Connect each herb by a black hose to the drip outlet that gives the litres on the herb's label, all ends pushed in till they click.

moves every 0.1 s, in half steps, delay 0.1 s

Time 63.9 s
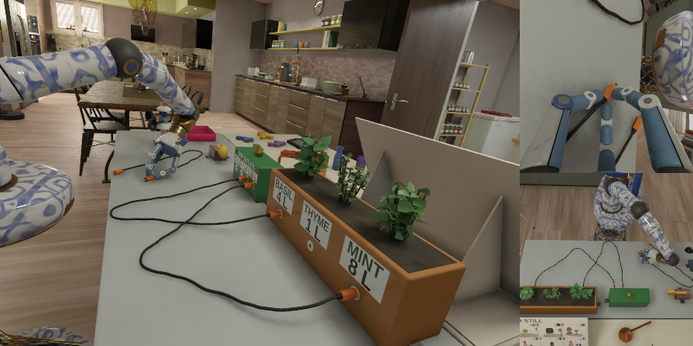C519 R426587476473571435406465501017t500485645i515509647m486509646e414504452

Rt500513498m510493497
Ri508505500m509494497
Rt500507499i508505501m504494498
Rt500504499m504492497
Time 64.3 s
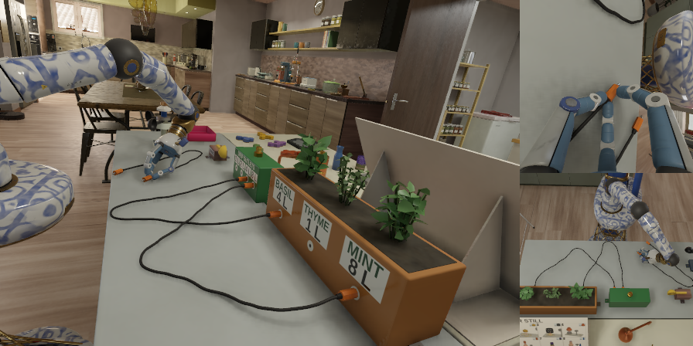C519 R426588476473571435406465501016t500493646i523513646m490509647e414504452

hold
Rt500503499i502501500
hold
Rt500502499m505492496
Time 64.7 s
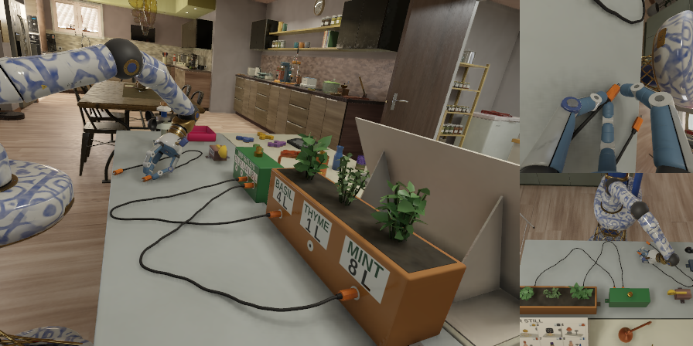C519 R426588476473571435406465501019t500493647i528516647m489509647e414504452

hold
hold
R502490500500492500500
R504476500500482500500
R506462502502466500500t500504498
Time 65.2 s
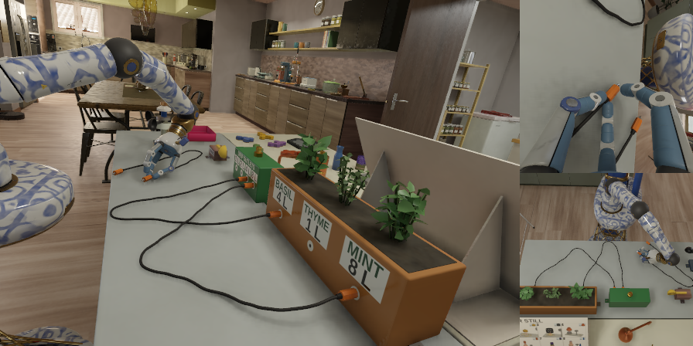C519 R426586476475571434406465497020t500491647i528516647m489508647e414503452

R508456502502454500500t500507498
R514454505500446500500t500509498
R518456505500444500500t500510497
R524460505500442500500t500510496
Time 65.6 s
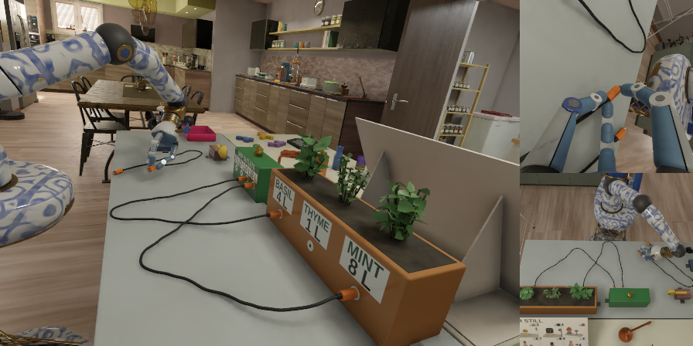C519 R429579476494571430411465471020t500492648i528516647m489509647e409496452

R530464506500442500500t500510496m506492496
R536472506500444498500
R540478506500444498500
R540484506500444500500
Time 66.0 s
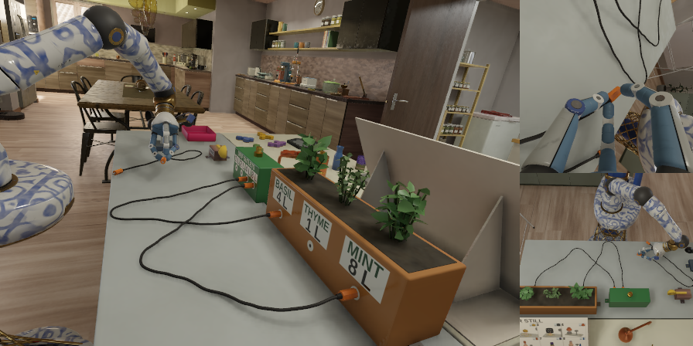C519 R437571478526571435433465435019t500495648i528516647m489511647e405487450

R542488509502444500500
R544494507502444500500
R546498507502442500500
R546502507502442498500
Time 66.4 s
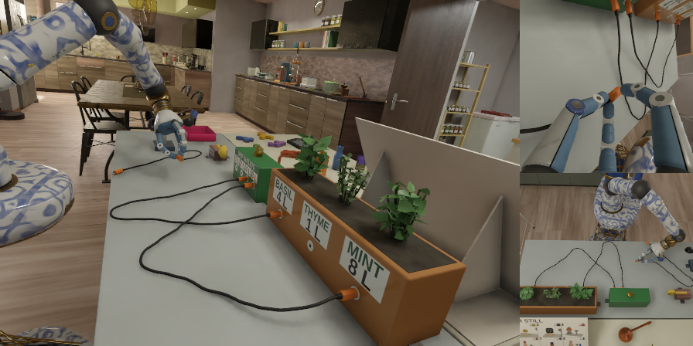C519 R446569480550571450464465414019t500495648i528516647m489511647e403480445

R548502507502444498500
R546504507502444500500
R546508507502444500500
R546510507502444500500
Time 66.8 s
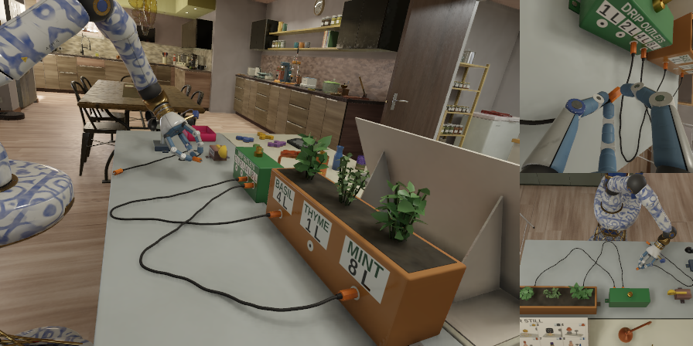C519 R457570482566571475502465406019t500495648i528516647m489511647e403474438

R546514509502442500500
R544518509502442500500
R544520509502444500500
R540522508502448500500
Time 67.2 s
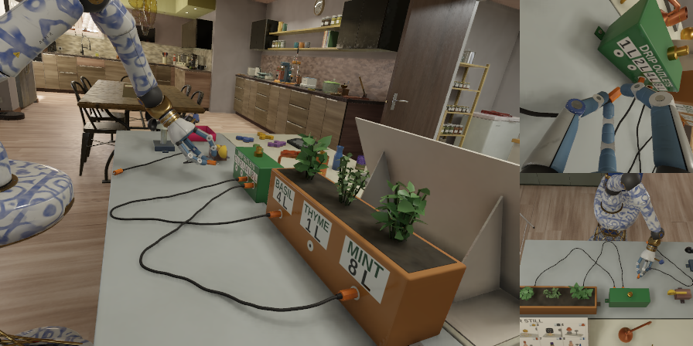C519 R466573485571571503539465415019t500495648i528516647m489511647e405470430

R536524508502452500500
R528522508502466500500
R520518507502482500500
R512510505
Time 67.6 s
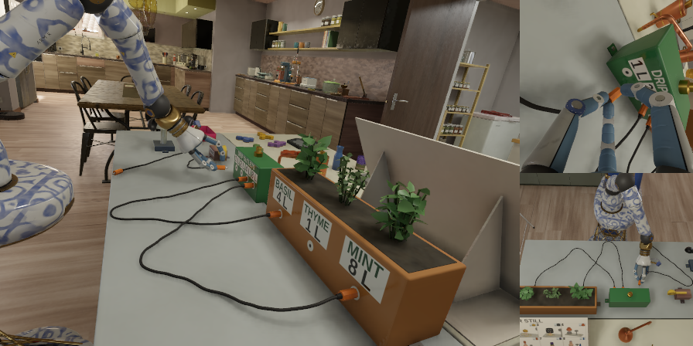C519 R472577487567571522561465429019t500495648i528516647m489511647e409471425

hold
hold
hold
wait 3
R506498502500492500500
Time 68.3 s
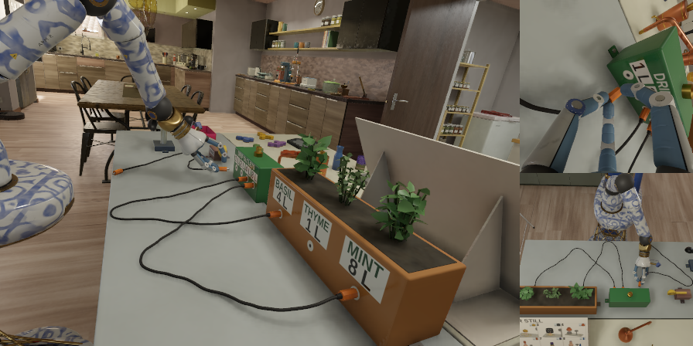C519 R473578487566571525563465430019t500495648i528516647m489511647e411472425

R512494507500484500500
R516492507500482500500
R516494507500482500500
R516496505500482500500
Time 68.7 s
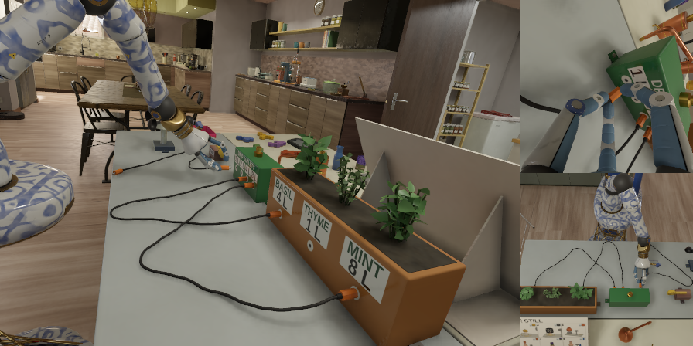C519 R475578488565571529567465435019t500495648i528516647m489511647e412472423

R516500503500482500500
R514502501
R514504501
R512504501
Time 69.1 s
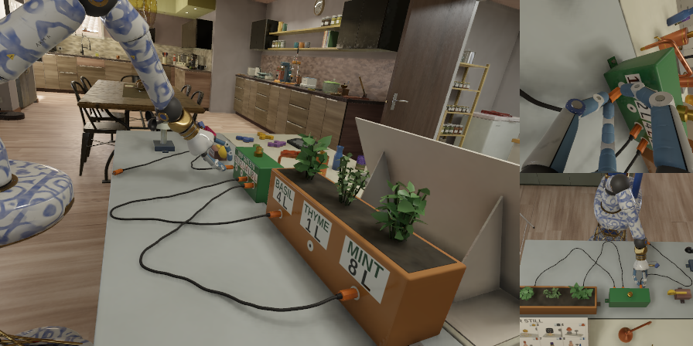C519 R478578489561571536575465444019t500495648i528516647m489511647e414472420

R512504501
R512500503
R514496505
hold
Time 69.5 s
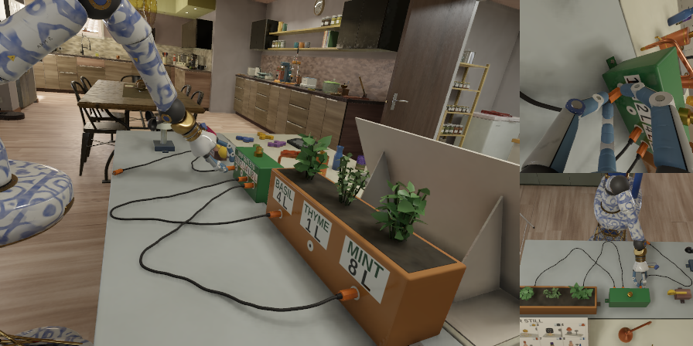C519 R480578490560571537575465444019t500495648i528516647m488509647e415473420

R510496501500500498500
hold
hold
R514500501
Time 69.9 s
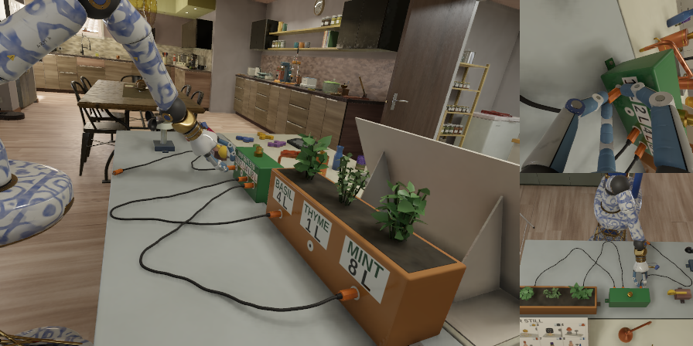C519 R480578490560571537575465445019t500494648i528516647m487508647e415473421

R520500501
R524500501
R526500502m509495496
R528498502
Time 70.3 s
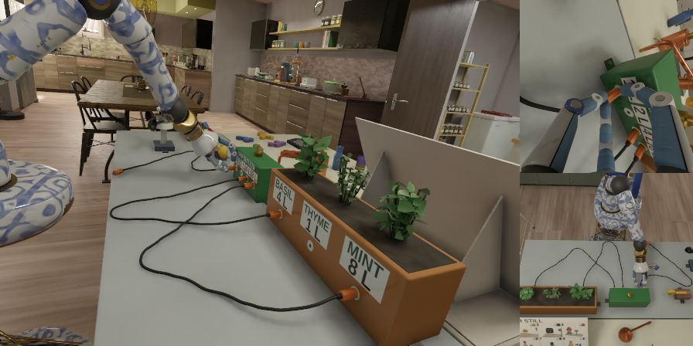C519 R481578490560571537576465445020t500493649i528516647m486506647e415474421

R528498500
hold
R522502501i502503500
Ri503505501
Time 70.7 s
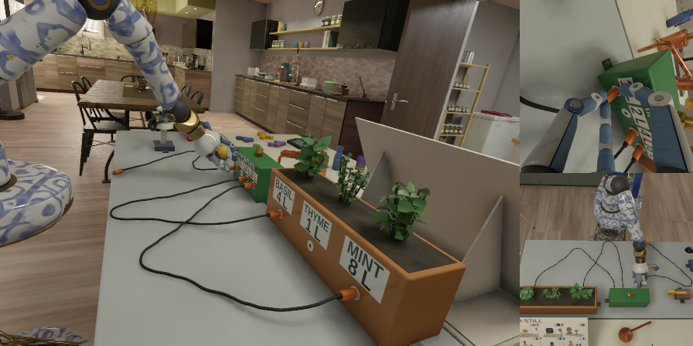C519 R482577490560571537576465445019t500492649i526514646m486506647e415474421

Ri504507501
R520502501i506509501
R512502499i507511501
R502502498i508511501
R498502498
R494502498
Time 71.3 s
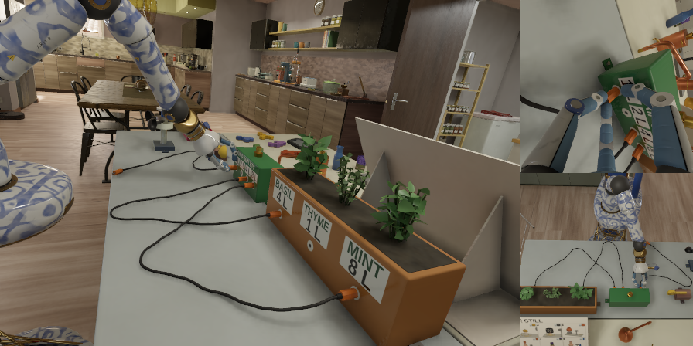C519 R482577490560571537576464445020t500494648i528518646m487508647e415474421

Ri499494501
R498500496i498489500m507491495
Rt500509497i497485500
Ri498495499
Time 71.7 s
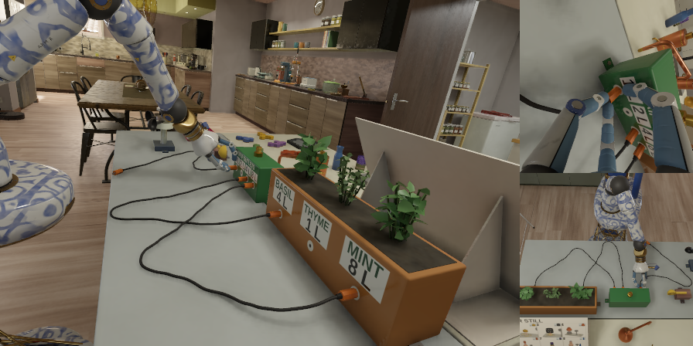C519 R481578490561570537575464444019t500496648i529516647m488510648e415473420

Rt500498498i485496500m500497499
R500500498t500483498i488500500m497498498
R500498498500500500500t500480498m497497498
R484486495500502500500t500483496m497498498
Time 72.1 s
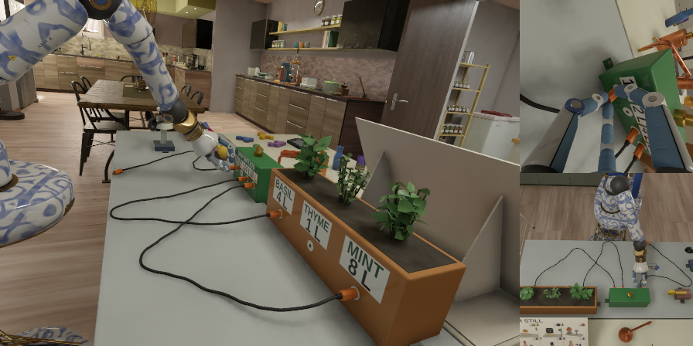C519 R481578490561570537575464444014t500492647i519509647m487510647e415473420

R469474490500510500500t500497499m499500500
R461466490500526500500t500504501
R458468491500542500500t500506502e450476531
R454474497498552500500e458486539
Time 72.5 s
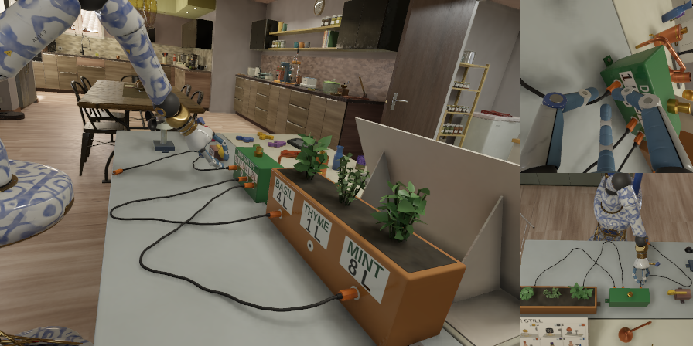C519 R476573488564570532570465438021t500479646i515509647m484508646e409469421

R450480501498556500500
R444486505498558500500
R442494502498558500500
R442496502498560500500
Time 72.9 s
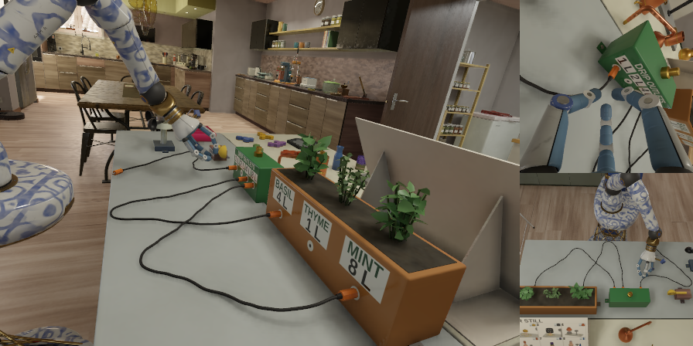C519 R467568487571570506542465416019t500483647i515509647m485508646e402467430

R442498504498560502500
R442500504498558502500
R442500504498558500500
R444500505498560500500
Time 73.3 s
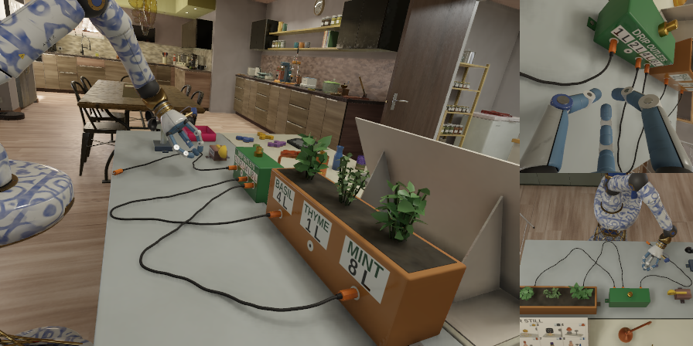C519 R455568487567571477505465406019t500483647i515509647m485508646e400473440

R444500505498558500500
R444500503498558500500
R446500503498558500500
R448500503498558500500
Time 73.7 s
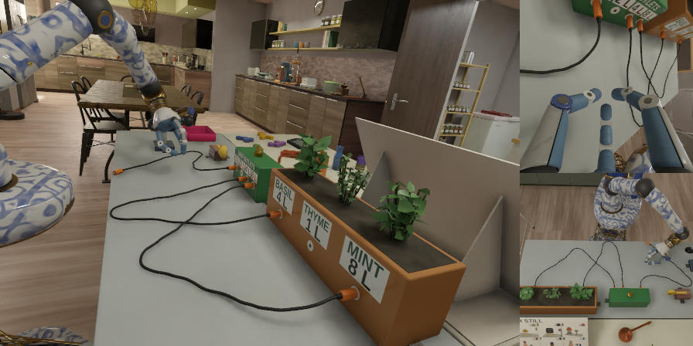C519 R442568487552570452467465412019t500483647i515509647m485508646e398481450

R448500501498556500500
R448500501500558500500
R448500501500558500500
R448502501498556500500
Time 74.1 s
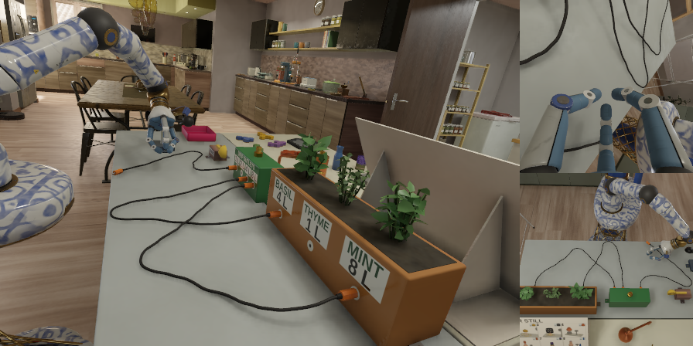C519 R430568487528571435434465433019t500483647i515509647m485508646e398489456

R448504501498556500500
R450506499500558500500
R450506499500558502500
R450510499500558502500
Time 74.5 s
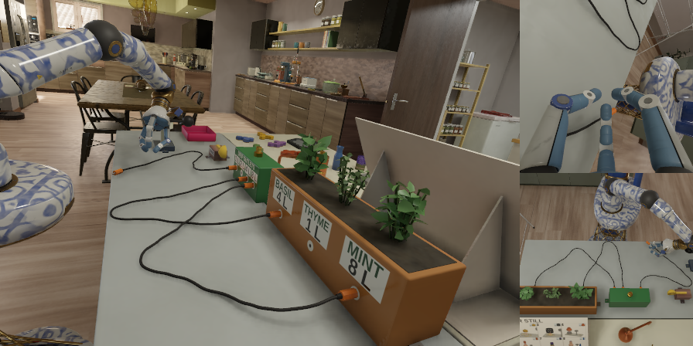C519 R419569488500571429413465465019t500483647i515509647m485508646e400495459

R450514499500556500500e527508486
R456520497500552500500e538508476
R462524498500546500500e542510472
R470524498500532502500e533510478
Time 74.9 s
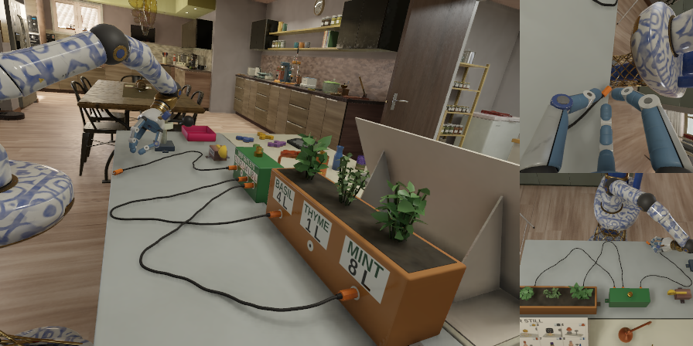C519 R407572488473571435406465501019t500483647i515509647m485508646e405497456

R478518499500516502500e521508487
R488510499e510504493
R496504500502502500500
R500502500
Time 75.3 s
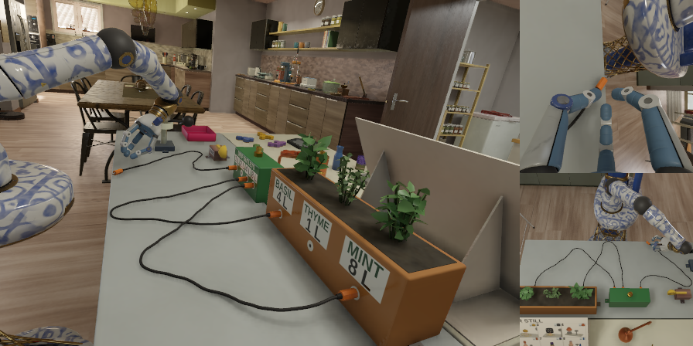C519 R402576488463570439408465515019t500483647i515509647m485508646e410498453

hold
hold
hold
R495510488500498500500e508502493
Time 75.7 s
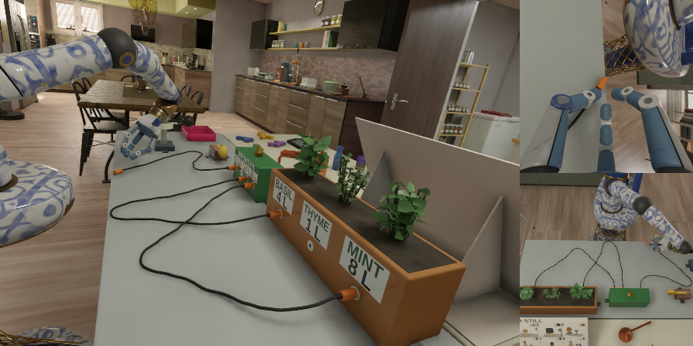C519 R402576488463571440408465516019t500483647i515509647m485508646e410498453

R489522477e519504485
R485532475500496500500e525512483
R487536481500496500500e523520491
R491536489500496500500e514520497
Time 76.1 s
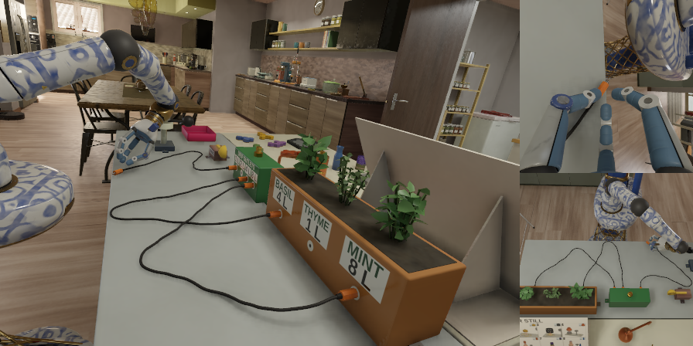C519 R401580484464571439407465514019t500483647i515509647m485508646e413499451

R492530494
R496522498500498500500
R498514500
R500506500
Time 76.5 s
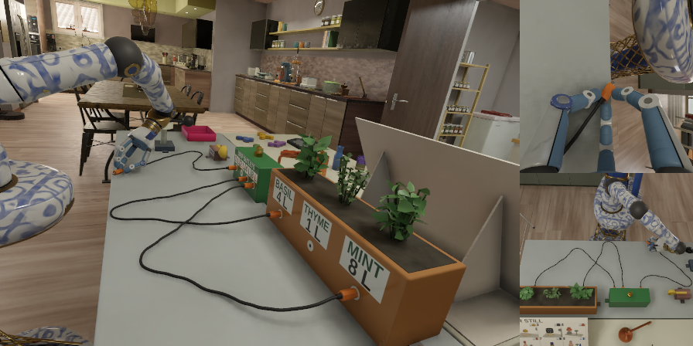C519 R399587482465570438407465512019t500483647i515509647m485508646e415503451

hold
hold
R498502500t500502501i508505500m511494497
Rt500514497
Ri508505499m511494496
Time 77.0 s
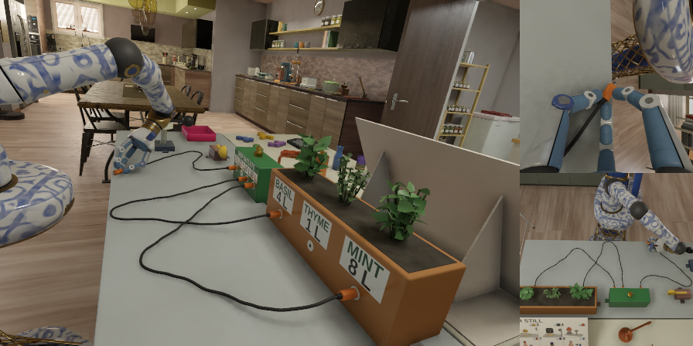C519 R399587482465570438407465512016t500486646i518510647m489506645e415503451

Ri508504500m511493495
Rm511490493
Rt500507497
hold
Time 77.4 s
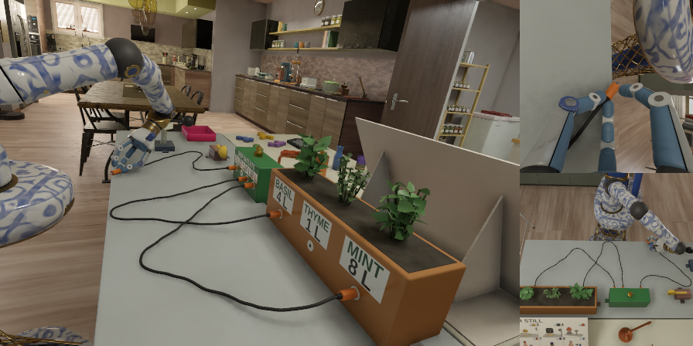C519 R399588482465570438407465512018t500491647i527515646m492508646e415503451

Ri501501500m509490494
hold
hold
R504480496500494500500
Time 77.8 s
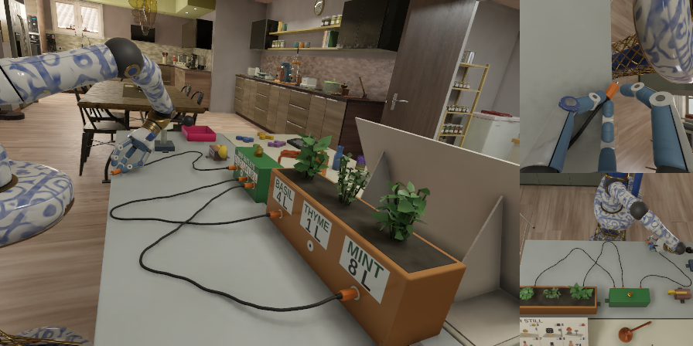C519 R399588482465570438407465512019t500490647i528516647m492508646e415503451

R509458491500488500500
R521434477500476500500
R536422462500462500500
R558430443500454500500
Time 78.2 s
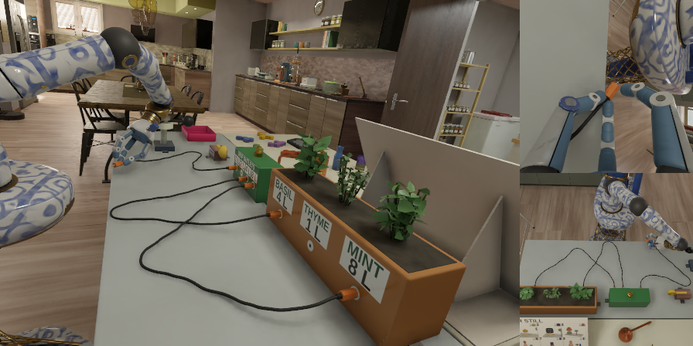C519 R402578479473571435406465500019t500490647i528516647m492508646e414498449

R573448424500450500500
R586472411500446500500
R588488407498444498500
R590498407498446498500
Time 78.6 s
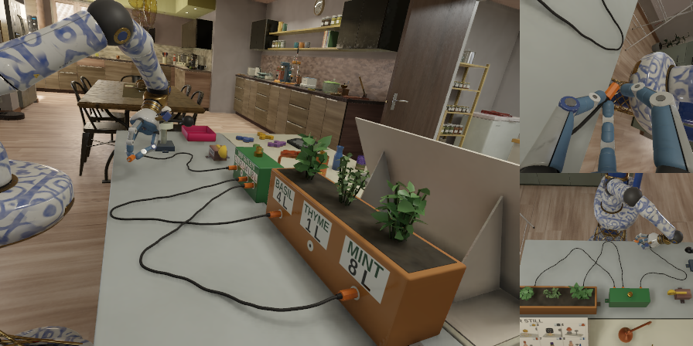C519 R419569463498571430412465467019t500490647i528516647m492508646e414485439

R590500407500446500500
R590500405500446500500e501454422
R590500405500446498500e495454418
R590500405500446498500e487454417
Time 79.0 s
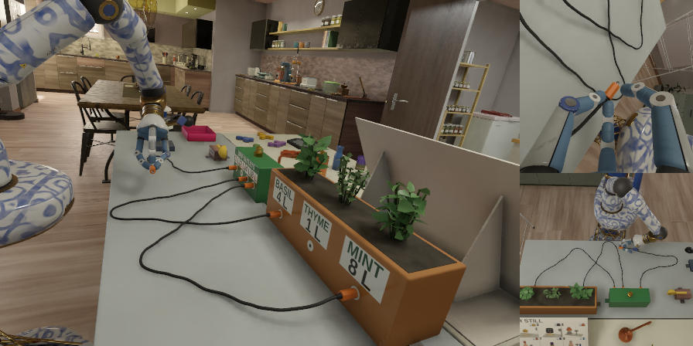C519 R438568443525570433431465437019t500490647i528516647m492508646e415475424

R590500405500446500500
R592500403500444500500
R592500403500446498500
R592500403502446498500
